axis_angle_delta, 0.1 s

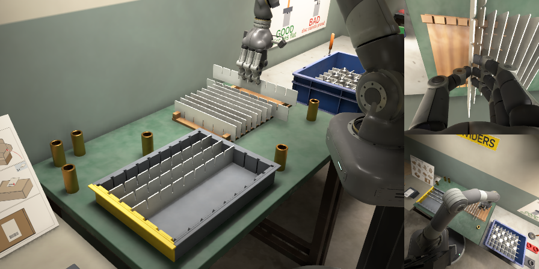R 333 -513 973, 9 11 -99, 60 79 14, 0, tips 0 -11 175, 30 8 178, 0 9 177, -30 9 178. Base. Camera 433 822 1501, 5 -86 -51, -100 -7 2

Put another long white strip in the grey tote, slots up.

position: 0.9 3.1 2.5; rotation: 0.05 0.02 1.00 5.0; thumb: 0.0 2.1 -1.1; index: 0.0 -1.2 -0.5; middle: 0.0 -1.1 -0.5; ring: 0.0 -1.1 -0.5
base: 0.0 0.0 0.0
